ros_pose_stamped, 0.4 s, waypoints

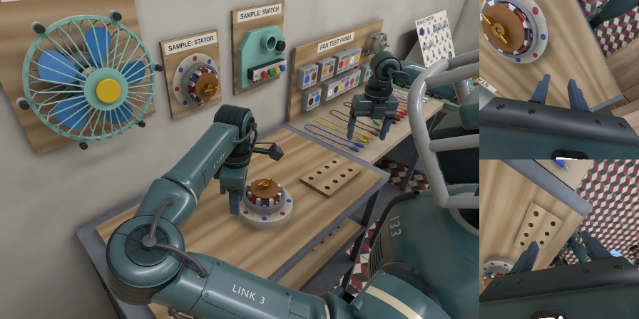R 369 -331 158, 0 0 -100, -71 -71 0, 84. L 426 132 150, 1 -1 -100, -65 76 -1, 36. Base. Camera 39 463 642, 60 -54 -59, -67 -74 -1
right_pose: {position: {x: 0.3686, y: -0.3311, z: 0.1583}, orientation: {x: -0.924, y: 0.384, z: 0.000, w: 0.000}}
right_gripper: {position: 0.0844}
left_pose: {position: {x: 0.4258, y: 0.1324, z: 0.1495}, orientation: {x: -0.344, y: 0.939, z: -0.005, w: 0.002}}
left_gripper: {position: 0.0356}
base: {forward: 0.0000, left: 0.0000, turn_left: 0.000}

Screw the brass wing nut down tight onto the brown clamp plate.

right_pose: {position: {x: 0.3686, y: -0.3312, z: 0.1583}, orientation: {x: -0.924, y: 0.383, z: 0.000, w: 0.000}}
left_pose: {position: {x: 0.4091, y: 0.1912, z: 0.1569}, orientation: {x: -0.348, y: 0.937, z: 0.000, w: 0.003}}
